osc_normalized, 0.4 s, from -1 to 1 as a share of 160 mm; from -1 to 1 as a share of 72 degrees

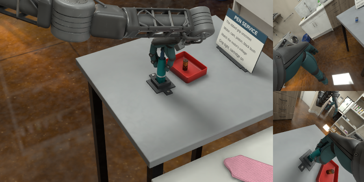R 442 -591 79, 0 3 -100, -5 100 3, 21, tips 15 28 124, 24 65 126, 6 64 125, -10 41 59. L 381 -77 137, 0 0 -100, -100 0 0, 96, tips 15 12 123, 21 -106 124, 4 -106 125, -13 -107 122. Camera -370 -1308 916, 53 54 -66, 71 -70 -1

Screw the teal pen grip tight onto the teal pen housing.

[-0.006, -0.002, 0.000, 0.001, 0.000, -0.644, 0.87, 0.005, 0.012, -0.004, 0.000, -0.007, -0.002, -0.001, -0.007, -0.001, 0.000, 0.007, -0.016, 0.000, 0.000, 0.000, 0.000, 0.000, 0.000, -1.00, 0.000, 0.000, 0.000, 0.000, 0.000, 0.000, 0.000, 0.000, 0.000, 0.000, 0.000, 0.000]
